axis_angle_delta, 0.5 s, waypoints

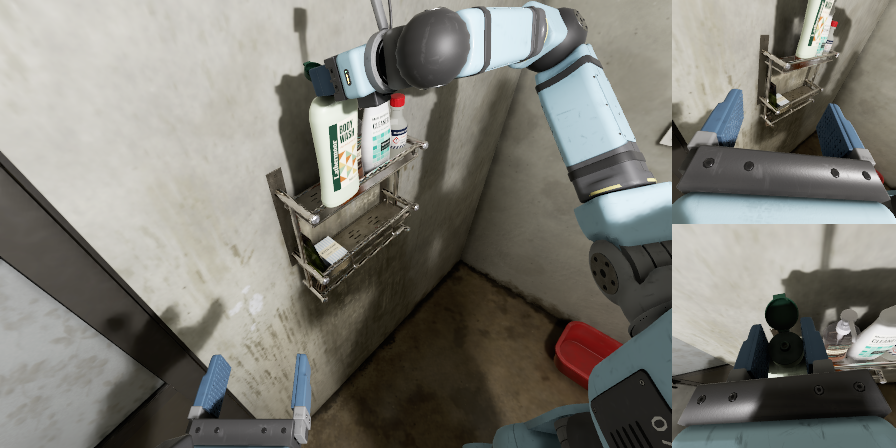R 521 -465 1710, 69 -65 -32, -68 -73 0, 37. L 599 -106 1527, 1 -100 0, -100 -1 0, 82. Camera 486 16 1867, 8 -72 -69, -100 -3 -8

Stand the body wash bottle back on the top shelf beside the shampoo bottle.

right position: 4.6 -5.5 -1.7; rotation: 0.00 0.03 -1.00 1.7; gripper: 0.1
left position: 0.1 0.1 0.0; rotation: -0.73 0.63 -0.26 0.1
